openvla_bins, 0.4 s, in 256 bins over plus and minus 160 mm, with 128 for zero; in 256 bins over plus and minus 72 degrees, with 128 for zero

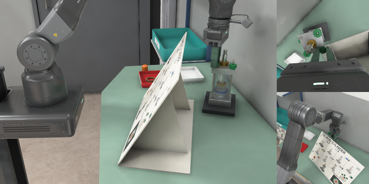R 259 -99 1009, 2 90 44, -46 39 -80, 21. Base. Camera 531, -2 -90 -44

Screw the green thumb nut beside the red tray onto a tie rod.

128 128 128 129 210 168 1 128 128 128
